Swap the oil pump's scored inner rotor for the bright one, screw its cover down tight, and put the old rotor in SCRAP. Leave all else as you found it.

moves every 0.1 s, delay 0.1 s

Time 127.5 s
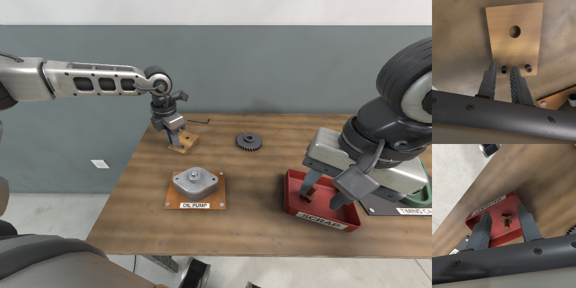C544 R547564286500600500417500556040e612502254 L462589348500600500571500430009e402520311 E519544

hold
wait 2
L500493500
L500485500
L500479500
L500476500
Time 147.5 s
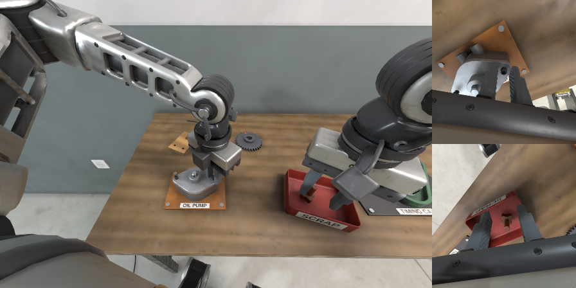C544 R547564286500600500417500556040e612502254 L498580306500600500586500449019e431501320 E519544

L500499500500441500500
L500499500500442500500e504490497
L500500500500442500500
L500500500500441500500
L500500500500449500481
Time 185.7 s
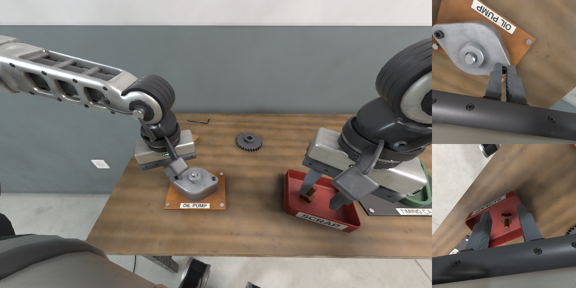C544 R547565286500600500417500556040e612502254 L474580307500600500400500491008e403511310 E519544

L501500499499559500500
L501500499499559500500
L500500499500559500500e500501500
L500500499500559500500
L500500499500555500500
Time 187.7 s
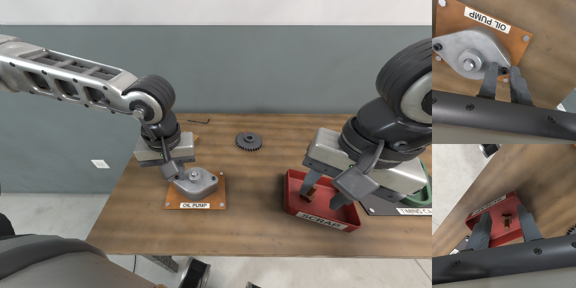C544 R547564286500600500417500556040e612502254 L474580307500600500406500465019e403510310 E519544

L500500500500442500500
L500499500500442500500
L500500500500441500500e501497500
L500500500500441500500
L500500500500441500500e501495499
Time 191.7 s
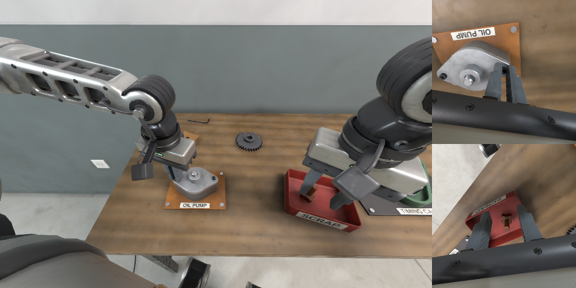C544 R547564286500600500417500556040e612502254 L474580307500600500417500555009e403511310 E519544

L500500499500559500500e501501500
L500500500500555500500
L500500500500534500500
L500500500500512500500
hold
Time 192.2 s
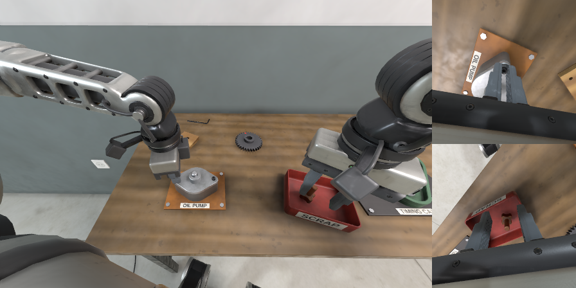C544 R547565286500600500417500556040e612502254 L474581307500600500487500599009e403513310 E519544

hold
L500500500500475500510
L500500500499451500500e501496499
L500500500499442500500
L500499500500441500500
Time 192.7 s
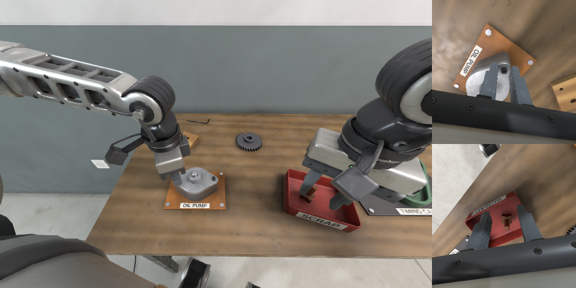C544 R547564286500600500417500556040e612502254 L474580307500600500444500583019e403511310 E519544

L501499500500441500500e500496500
L500500500500441500500
L500500500500441500500
L500501500500441500500e500498500
L500500500500441500500
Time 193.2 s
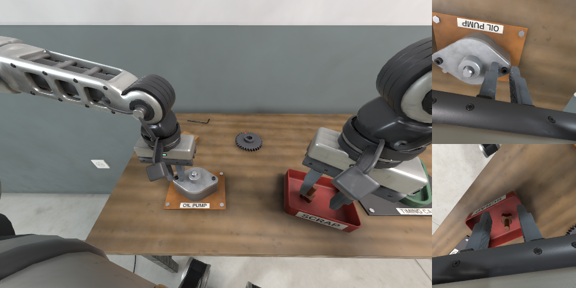C544 R547564286500600500417500556040e612502254 L474580307500600500401500487019e403510310 E519544

L500500500500441500500e501496499
L500500500500441500500
L500500500500442500500
L500500500500442500500e500498500
L500500500500441500500
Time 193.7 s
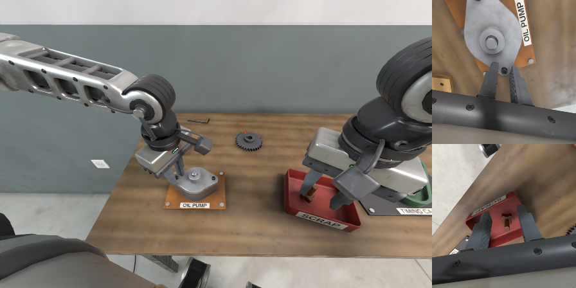C544 R547564286500600500417500556040e612502254 L474580307500600500467500406019e404509310 E519544

L500500500500441500500e501495499
L500500500500441500500
L500499500500441500500
L500500499500441500500e501496499
L500500500500441500500
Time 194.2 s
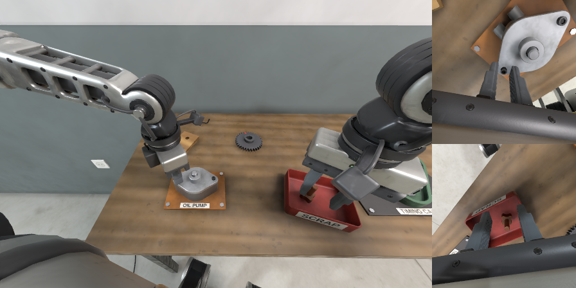C544 R547564286500600500417500556040e612502254 L474580307500600500570500429019e404507309 E519544

L500500500500442500500
L500500500500441500500e501496500
L500500500500441500500
L500500500500441500500
L500500500500441500500e502495499
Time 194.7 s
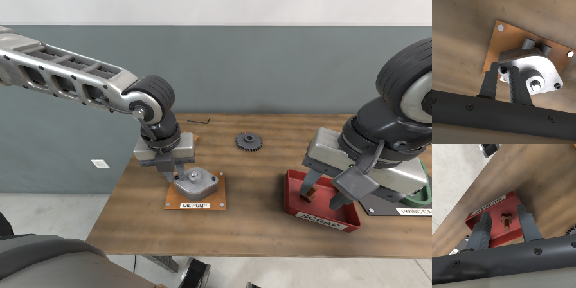C544 R547565286500600500417500556040e612502254 L474580307500600500595500531019e404506309 E519544

L500500500500442500500
L500500500500450500481
L500500500500490500500
L500500500500534500500e501500500
L500500500500555500500
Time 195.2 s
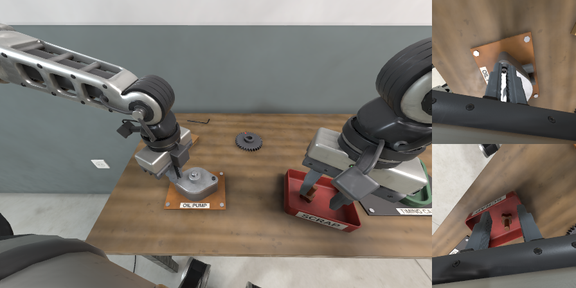C544 R547564286500600500417500556040e612502254 L474580307500600500561500579009e405505309 E519544

L500500500500559500500
L500500500500559500500e501504501
L500500500500559500500
L501500500500559500500
L501500500500559500500e501501501
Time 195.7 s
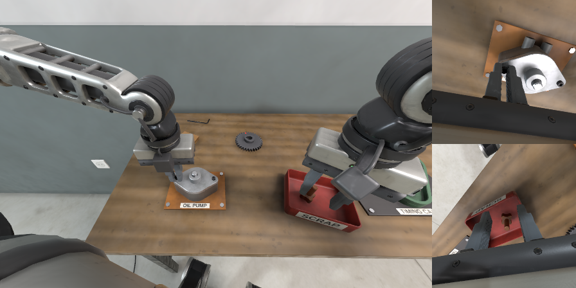C544 R547564286500600500417500556040e612502254 L474580307500600500598500482009e404507309 E519544

L501500500500559500500
L501500500500559500500
L501500500500558499500e500503500
L501500500500558499500
L501500500500559499500
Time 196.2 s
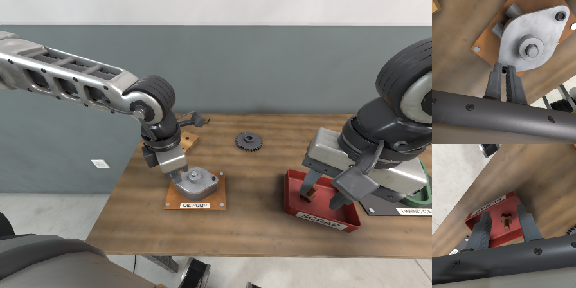C544 R547565286500600500417500556040e612502254 L474580307500600500528500404009e404509310 E519544

L501500500500559500500e499500500
L501500500500559500500
L501500500500559500500
L501500499500559500500e499503501
L501500499500559500500
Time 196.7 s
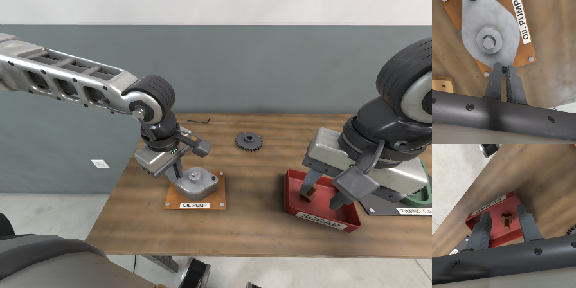C544 R547564286500600500417500556040e612502254 L474580307500600500427500432009e404510310 E519544

L501500499499559500500e500501500
L501500499499559500500
L501500499500559500500
L501500499500559500500e500502501
L501500499500559500500
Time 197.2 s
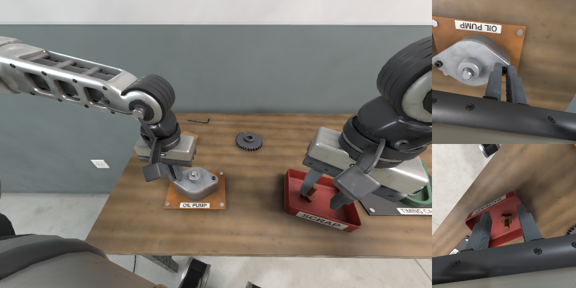C544 R547564286500600500417500556040e612502254 L474580307500600500406500535009e403511310 E519544

L500500499500559500500e501501500
L500500499500559500500
L500500499500555500500
L500500500500534500500
L500500500500512500500
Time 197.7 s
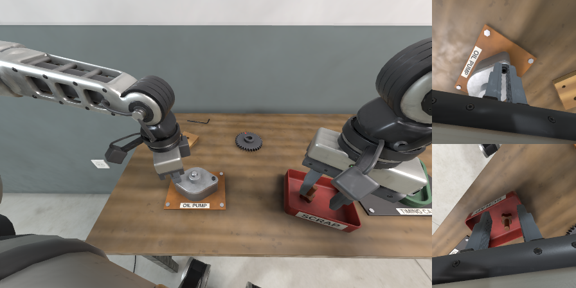C544 R547565286500600500417500556040e612502254 L474580307500600500483500599009e403513310 E519544

hold
hold
L500500500500475500510e503496500
L500500500500451500500
L500500500500442500500e502497500
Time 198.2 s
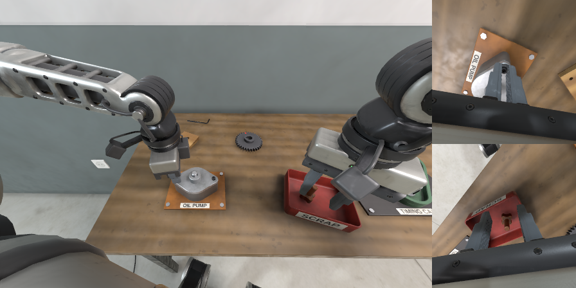C544 R547565286500600500417500556040e612502254 L474581307500600500463500593019e403512310 E519544

L500500500499441500500
L500499500499441500500e501496499
L500500500500441500500
L500500500501441500500
L500500500500441500500e501497500
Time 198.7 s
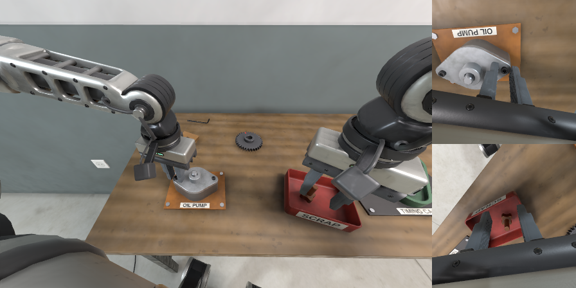C544 R547564286500600500417500556040e612502254 L474580307500600500400500509019e403511310 E519544

L500500500500442500500
L500500500500442500500
L500500500500441499500e500496498
L500500500500441499500
L500500500500441500500
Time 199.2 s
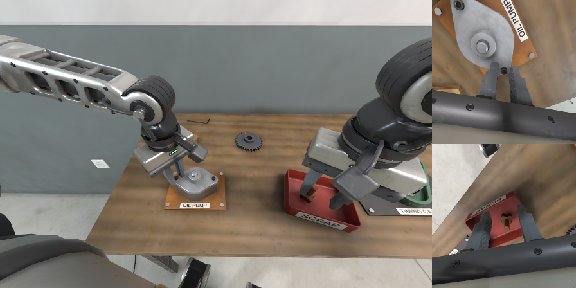C544 R547564286500600500417500556040e612502254 L474580307500600500447500415019e404509309 E519544

L500500500500441500500
L500500500500441500500e503497500
L500500500500441500500
L500499500500441500500e501495499
L500500500500441500500
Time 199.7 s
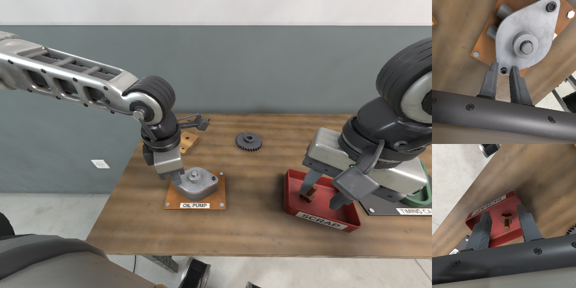C544 R547564286500600500417500556040e612502254 L474580307500600500553500415019e404508309 E519544

L500500500500441500500
L500500500500441500500e500495499
L500500500500441500500
L501500500500442500500
L500500500500442500500e502497500
